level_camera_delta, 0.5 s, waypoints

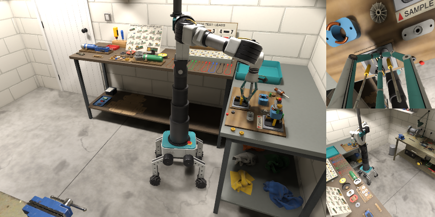R 548 754 1246, 0 100 0, -95 0 -32, 8, tips 0 -9 199, 10 5 199, -10 3 199. Base. Camera 1658, -1 54 84, 100 2 0

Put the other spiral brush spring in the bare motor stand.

R500498500500500500503t500498500i501501500m498501500 B500500500
